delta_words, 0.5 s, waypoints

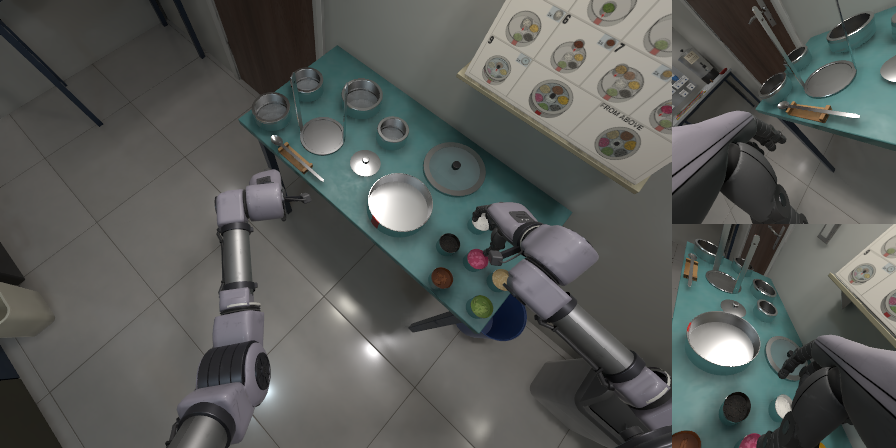R 333 680 242, 0 100 0, -5 0 100, 46, tips 15 4 125, 24 85 126, 5 44 74, -11 40 66, -27 37 59. L -155 782 380, 0 100 0, 27 0 -96, 96, tips 15 12 123, 26 -105 124, 5 -106 125, -16 -106 122, -40 -102 103. Base. Camera 1674, 0 93 36, 100 0 0

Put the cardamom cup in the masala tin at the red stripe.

R right 41 down 106 near 136 cw 17 open 2t500500499i501504500m500500501r500500501l500500501 L right 0 tipaway 0 B500500500
